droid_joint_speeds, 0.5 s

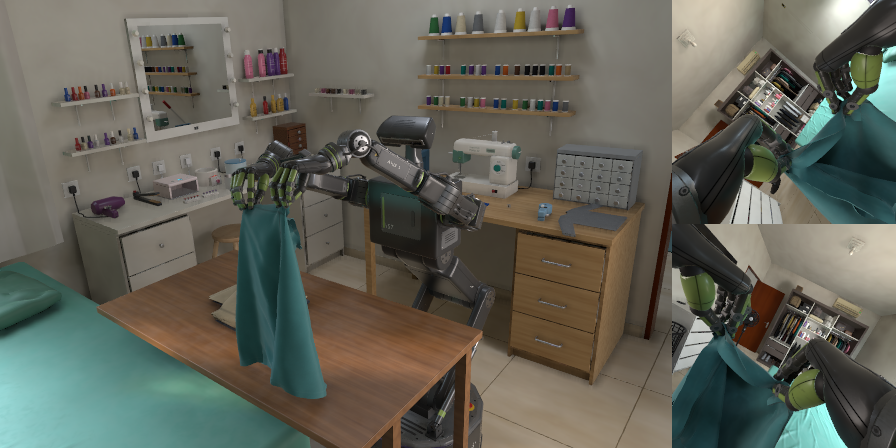R joints 113 13 -80 53 -115 45 -137, 720 -8 1258, 57 33 -76, 77 12 63, 2, tips 17 36 124, 22 51 126, 4 54 124, -12 44 120, -27 49 110. L joints 117 15 -73 39 77 -56 -2, 721 118 1284, 55 -4 -83, -75 42 -52, 0, tips 13 -43 123, 23 -52 126, 4 -59 124, -13 -49 122, -27 -51 109. Torso joints 328. Base. Camera 1486 990 1644, -69 -64 -34, -67 74 -5

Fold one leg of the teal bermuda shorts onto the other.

[-0.10, 0.04, -0.04, 0.06, -0.17, -0.18, 0.09, 1.00, 0.000, 0.000, 0.000, 0.000, 0.000, 0.000, 0.000, 0.000, 0.000, 0.000, 0.000, 0.000, 0.000, 0.000, 0.000, -0.10, 0.08, -0.07, 0.18, -0.11, 0.18, 0.15, 1.00, 0.000, 0.000, 0.000, 0.000, 0.000, 0.000, 0.000, 0.000, 0.000, 0.000, 0.000, 0.000, 0.000, 0.000, 0.000, 0.000, 0.000, 0.000, 0.000]
